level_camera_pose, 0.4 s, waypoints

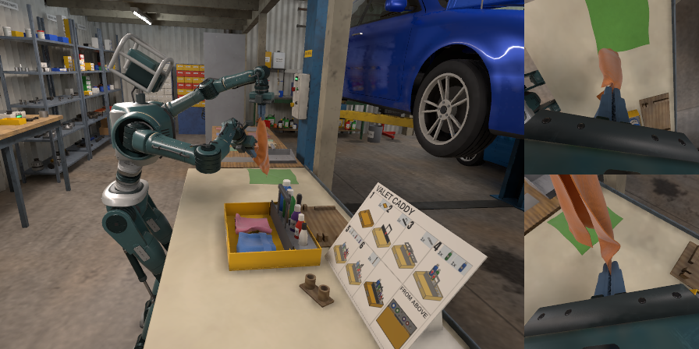R -27 379 1438, 46 71 53, 83 -14 -53, 2. L 7 219 1546, 4 99 9, 94 0 -35, 3. Base. Camera 588, 1 31 95, 100 -4 0
R493595609546571553583486447002 L502555636504599509594500465003 B500500500

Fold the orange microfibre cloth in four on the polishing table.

R499590604541578547588479458000 L504556637507599509585499448005
